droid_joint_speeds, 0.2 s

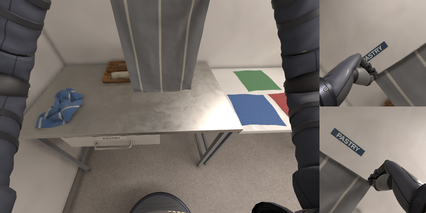R joints 88 33 -39 93 36 -74 31, 680 -196 1413, 70 9 -70, 70 9 71, 0, tips 13 42 124, 21 50 126, 2 47 126, -12 47 122, -27 49 109. L joints 91 26 -43 91 32 -75 37, 684 124 1411, 70 -11 -71, -70 11 -70, 0, tips 13 -39 124, 21 -49 125, 5 -49 126, -12 -47 122, -28 -49 109. Torso joints 729. Base. Head -3 49. Camera 128 -4 1438, 66 -3 -75, -5 -100 0

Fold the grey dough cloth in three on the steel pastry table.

[0.00, 0.00, 0.00, 0.00, 0.00, 0.00, 0.00, 1.00, 0.000, 0.000, 0.000, 0.000, 0.000, 0.000, 0.000, 0.000, 0.000, 0.000, 0.000, 0.000, 0.000, 0.000, 0.000, 0.00, 0.00, 0.00, 0.00, 0.00, 0.00, 0.00, 1.00, 0.000, 0.000, 0.000, 0.000, 0.000, 0.000, 0.000, 0.000, 0.000, 0.000, 0.000, 0.000, 0.000, 0.000, 0.000, 0.000, 0.000, 0.000, 0.00, 0.00, 0.00]
